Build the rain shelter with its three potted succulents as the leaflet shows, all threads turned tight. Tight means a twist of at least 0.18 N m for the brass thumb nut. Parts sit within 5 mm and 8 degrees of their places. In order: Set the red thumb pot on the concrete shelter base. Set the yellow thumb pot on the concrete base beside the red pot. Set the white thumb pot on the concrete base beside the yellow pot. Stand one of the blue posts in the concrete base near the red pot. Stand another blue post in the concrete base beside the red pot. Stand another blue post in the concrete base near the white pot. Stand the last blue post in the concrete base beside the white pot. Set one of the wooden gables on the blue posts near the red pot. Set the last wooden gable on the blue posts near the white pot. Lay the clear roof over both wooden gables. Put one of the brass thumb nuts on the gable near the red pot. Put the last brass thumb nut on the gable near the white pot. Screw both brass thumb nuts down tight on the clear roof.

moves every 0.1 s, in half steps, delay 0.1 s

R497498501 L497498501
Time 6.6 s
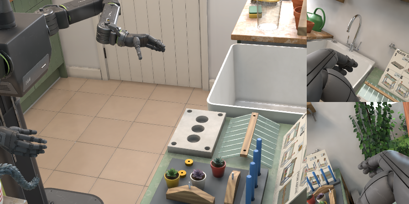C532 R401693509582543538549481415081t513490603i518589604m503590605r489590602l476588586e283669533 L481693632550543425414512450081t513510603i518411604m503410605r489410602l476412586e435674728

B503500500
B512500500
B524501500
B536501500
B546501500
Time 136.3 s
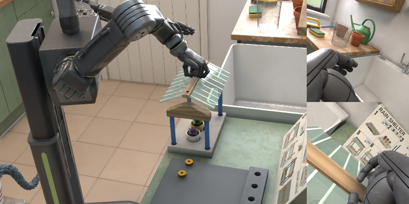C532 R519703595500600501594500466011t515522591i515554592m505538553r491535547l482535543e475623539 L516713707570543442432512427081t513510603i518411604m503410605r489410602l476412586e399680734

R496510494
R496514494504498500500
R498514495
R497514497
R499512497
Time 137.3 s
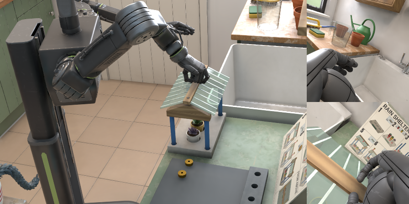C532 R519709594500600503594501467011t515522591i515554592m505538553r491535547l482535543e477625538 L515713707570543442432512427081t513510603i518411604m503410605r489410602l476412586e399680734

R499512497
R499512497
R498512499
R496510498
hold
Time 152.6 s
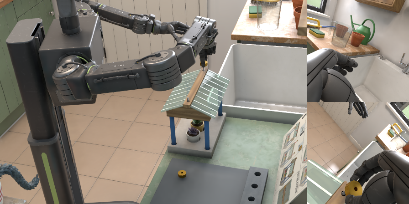C532 R527701620500600500515500599019t512523604i520555605m506556605r491536547l482535543e492658530 L515713707570543442432512427081t513510603i518411604m503410605r489410602l476412586e399680734

R497512497
R497512497
R499512497
R496512498
R498510499
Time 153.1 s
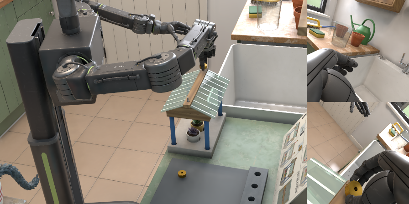C532 R527704620500600500515500599019t512523604i520555605m506556605r491536547l482535543e492660530 L515713707570543442432512427081t513510603i518411604m503410605r489410602l476412586e399680734

R496508498t502512497i500495499
hold
R499498497
R499498497
hold
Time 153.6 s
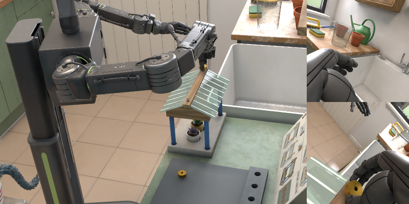C532 R527705620500600500515500599019t513523604i521554605m506556605r491536547l482535543e492660530 L515713707570543442432512427081t513510603i518411604m503410605r489410602l476412586e399680734

hold
hold
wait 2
Lr500503501
Li501500500m501500500r500520500l501510505
Li502500500r501549484l504536503
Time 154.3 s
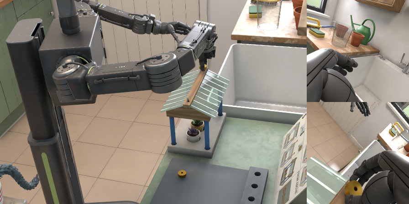C532 R527705620500600500515500599019t513523604i521554605m506556605r491536547l482535543e492660530 L515713707570543442432512427081t513510603i518411604m503410605r489412603l476412586e399680734

Lm502500500r502550462l506553484
Lr502532458l504542462
Ll502517465
Ll500501481
Ll500499493
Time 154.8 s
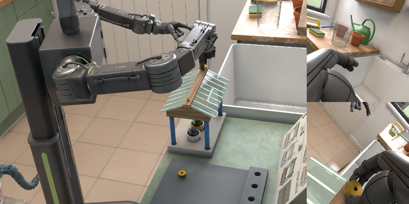C532 R527705620500600500515500599019t513523604i521554605m506556605r491536547l482535543e492660530 L515713707570543442432512427081t513511603i520411604m505410605r492467560l482468555e399680734

Rt501508498i499497499m499496498 Lr500499496
R497498497t500502500i500499500m500499500
Rt500499500i500501500m500501500
R499496497t500499500i500502500m500501500
R498492499t500498500i500502500m500502500
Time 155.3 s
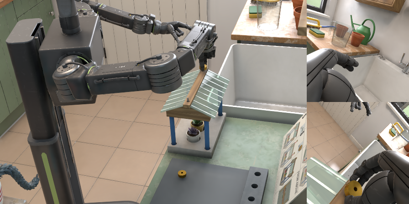C532 R527705620500600500515500599022t513522605i521556605m505557605r491536547l482535543e492660530 L515713707570543442432512427081t513511603i520411604m505410605r492466556l482467551e399680734

R498478499t500498500i500503500m500503500
R496460494t500494500i500507500m500506500r500500501l500500501
R492440482500498500500r500497503l501499504
R487432464500496500500r500498505l500499503
R478438439500494500500i499501500r500499503l501498503
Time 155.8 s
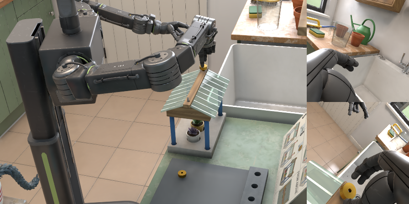C532 R527698619500600500515500599034t512516604i521563605m505563605r491534549l482534545e492658530 L515713707570543442432512427081t513511603i520411604m505410605r492466556l482467551e399680734

R469454413500492500500r500500502l500499503e466492431
R463474391500490500500r500500502l501499503e456502414
R460490377500488500500l500500502e445510403
R457504369499488502500r500500502e438522400
R454514366499486502500r500500502l500500501e430530399
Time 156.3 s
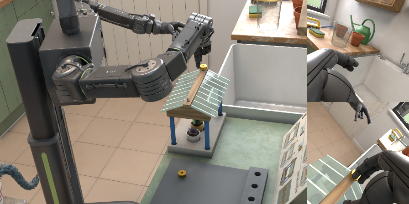C532 R521691600501600500509500600035t512515604i520563605m505564605r491534553l482533549e484657516 L515713707570543442432512427081t513511603i520411604m505410605r492466556l482467551e399680734

R453518363499486502500e425534406
R453520363499486502500r500500502e417534409
R454520361499486502500r500500501
R454522361499486502500
R453524363499486502500
